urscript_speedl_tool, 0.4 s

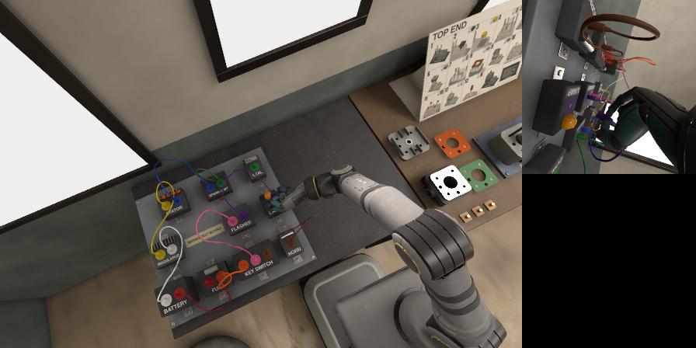R -22 790 234, -75 51 41, -56 -16 -81, 1, tips 15 29 90, 16 47 92, 5 38 53. Base. Camera 901, -6 93 36, 100 6 0

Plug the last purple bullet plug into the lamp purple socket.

speedl(in_tool([0.000, -0.001, 0.002, 0.00, 0.00, 0.00]), a=5)
rq_move(255)
set_thumb([0.000, -0.010, 0.005])
set_index([0.000, 0.007, 0.005])
set_middle([0.000, 0.000, 0.000])
set_base([0.000, 0.000, 0.000])
